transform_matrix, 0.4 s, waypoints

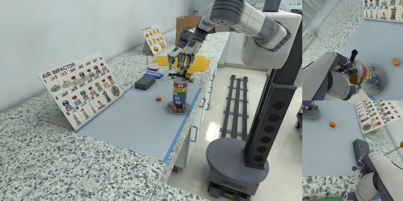R 540 -110 113, 0 0 -100, 66 75 0, 37, tips 15 11 125, 15 82 125, 6 44 74, -10 40 66, -21 39 60. L 442 213 230, 0 0 -100, -53 -85 0, 23, tips 15 -28 124, 24 -66 126, 6 -67 125, -10 -40 66, -21 -39 60. Base. Camera 390 1183 567, 21 -84 -49, -97 -24 0
right matrix: -0.754 0.657 0.000 0.540 0.657 0.754 0.004 -0.110 0.002 0.003 -1.000 0.113; gripper: 0.037; thumb: 0.015 0.011 0.125; index: 0.015 0.082 0.125; middle: 0.006 0.044 0.074; ring: -0.010 0.040 0.066; little: -0.021 0.039 0.060
left matrix: 0.847 -0.532 0.001 0.442 -0.532 -0.847 0.002 0.213 0.000 -0.002 -1.000 0.230; gripper: 0.023; thumb: 0.015 -0.028 0.124; index: 0.024 -0.066 0.126; middle: 0.006 -0.067 0.125; ring: -0.010 -0.040 0.066; little: -0.021 -0.039 0.060
base: 0.000 0.000 0.000

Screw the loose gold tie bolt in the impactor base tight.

right matrix: -0.754 0.657 0.001 0.540 0.657 0.754 0.003 -0.109 0.002 0.003 -1.000 0.114; ring: -0.010 0.040 0.065; little: -0.022 0.039 0.059
left matrix: 0.287 -0.958 -0.003 0.442 -0.958 -0.287 0.000 0.214 0.000 0.003 -1.000 0.230; gripper: 0.006; thumb: 0.016 -0.041 0.120; index: 0.023 -0.059 0.123; middle: 0.006 -0.060 0.123; ring: -0.010 -0.040 0.061; little: -0.020 -0.039 0.056
